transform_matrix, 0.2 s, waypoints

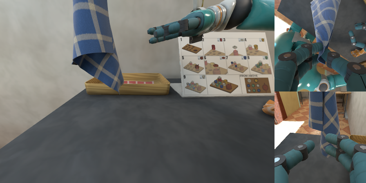R 468 -51 1020, -22 94 -25, 97 23 1, 17, tips 0 -18 146, 12 17 147, -12 16 147. L 441 97 1213, -34 -21 -92, 63 -77 -6, 0, tips 0 9 147, 12 -4 147, -12 -4 148. Base. Head 0 23. Camera 192 0 975, 92 0 -39, 0 -100 0
right matrix: -0.064 0.973 -0.220 0.468 0.240 0.229 0.943 -0.051 0.969 0.007 -0.248 1.020; gripper: 0.017; thumb: 0.000 -0.018 0.146; index: 0.012 0.017 0.147; middle: -0.012 0.016 0.147
left matrix: 0.697 0.632 -0.340 0.441 0.600 -0.773 -0.207 0.097 -0.394 -0.059 -0.917 1.213; gripper: 0.000; thumb: 0.000 0.009 0.147; index: 0.012 -0.004 0.147; middle: -0.012 -0.004 0.148
base: 0.000 0.000 0.000
head: 0.000 0.399

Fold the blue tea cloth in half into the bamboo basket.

right matrix: -0.070 0.967 -0.244 0.474 0.238 0.253 0.938 -0.051 0.969 0.008 -0.248 1.020
left matrix: 0.701 0.598 -0.388 0.440 0.547 -0.800 -0.245 0.098 -0.457 -0.041 -0.889 1.213; thumb: 0.000 -0.005 0.140; index: 0.012 0.006 0.143; middle: -0.012 0.007 0.143
head: 0.000 0.400
